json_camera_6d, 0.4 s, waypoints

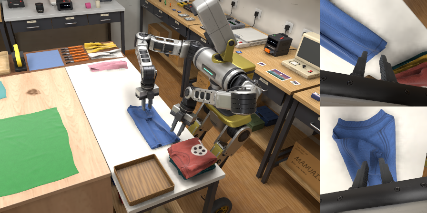R -69 4 1448, -5 81 58, 87 -25 43, 25. L 74 117 1301, -34 83 43, 76 52 -40, 29. Base. Camera 1767, 5 -81 -58
{"right": {"position": [-0.069, 0.004, 1.448], "rotation": [-0.495, -0.527, 0.690, 0.867, -0.250, 0.431], "gripper": 0.025}, "left": {"position": [0.074, 0.117, 1.301], "rotation": [0.557, -0.194, 0.808, 0.758, 0.517, -0.398], "gripper": 0.029}, "base": [0.000, 0.000, 0.000]}

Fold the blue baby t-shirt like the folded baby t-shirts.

{"right": {"position": [-0.068, -0.003, 1.443], "rotation": [-0.501, -0.526, 0.687, 0.864, -0.255, 0.435], "gripper": 0.025}, "left": {"position": [0.076, 0.117, 1.302], "rotation": [0.581, -0.166, 0.797, 0.736, 0.525, -0.427], "gripper": 0.029}, "base": [0.000, 0.000, 0.000]}
